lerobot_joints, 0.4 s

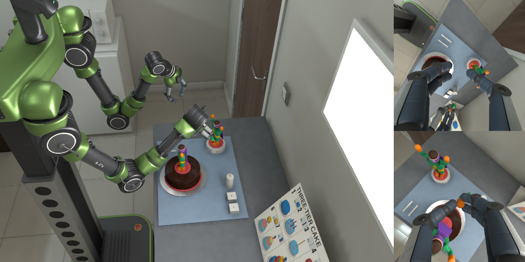R joints -23 21 107 42 -111 78, 561 61 281, 44 23 -87, 68 -71 16, 6, tips 0 -13 145, 12 11 146, -12 11 147. L joints -1 8 143 -23 -110 -160, 450 254 341, 9 0 -100, 83 56 8, 26, tips 0 22 146, 12 -21 147, -12 -21 147. Torso joints 779. Base. Camera 435 -959 1370, 6 69 -72, 100 -9 0
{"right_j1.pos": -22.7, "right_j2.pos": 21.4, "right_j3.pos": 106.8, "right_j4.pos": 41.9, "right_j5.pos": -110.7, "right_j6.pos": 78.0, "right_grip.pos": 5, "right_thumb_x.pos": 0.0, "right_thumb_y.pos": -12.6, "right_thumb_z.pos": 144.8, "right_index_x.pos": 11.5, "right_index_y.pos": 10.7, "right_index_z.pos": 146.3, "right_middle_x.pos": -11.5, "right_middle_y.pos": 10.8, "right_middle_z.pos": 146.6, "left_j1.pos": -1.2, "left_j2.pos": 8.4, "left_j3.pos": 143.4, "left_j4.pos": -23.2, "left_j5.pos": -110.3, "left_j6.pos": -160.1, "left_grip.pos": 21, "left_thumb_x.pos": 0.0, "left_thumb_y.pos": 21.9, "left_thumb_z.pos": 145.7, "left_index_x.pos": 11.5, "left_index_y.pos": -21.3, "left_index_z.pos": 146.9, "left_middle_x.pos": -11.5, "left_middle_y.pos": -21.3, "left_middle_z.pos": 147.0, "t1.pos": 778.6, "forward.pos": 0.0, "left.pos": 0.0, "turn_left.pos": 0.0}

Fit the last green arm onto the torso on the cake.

{"right_j1.pos": -30.6, "right_j2.pos": 19.4, "right_j3.pos": 115.8, "right_j4.pos": 44.2, "right_j5.pos": -108.7, "right_j6.pos": 128.5, "right_grip.pos": 0, "right_thumb_x.pos": 0.0, "right_thumb_y.pos": -10.5, "right_thumb_z.pos": 143.8, "right_index_x.pos": 11.5, "right_index_y.pos": 8.8, "right_index_z.pos": 145.5, "right_middle_x.pos": -11.5, "right_middle_y.pos": 7.7, "right_middle_z.pos": 145.6, "left_j1.pos": -1.2, "left_j2.pos": 8.4, "left_j3.pos": 143.4, "left_j4.pos": -23.2, "left_j5.pos": -110.2, "left_j6.pos": -160.1, "left_grip.pos": 20, "left_thumb_x.pos": 0.0, "left_thumb_y.pos": 21.6, "left_thumb_z.pos": 145.7, "left_index_x.pos": 11.5, "left_index_y.pos": -21.4, "left_index_z.pos": 146.9, "left_middle_x.pos": -11.5, "left_middle_y.pos": -21.4, "left_middle_z.pos": 147.0, "t1.pos": 778.5, "forward.pos": 0.2, "left.pos": 0.1, "turn_left.pos": 0.0}
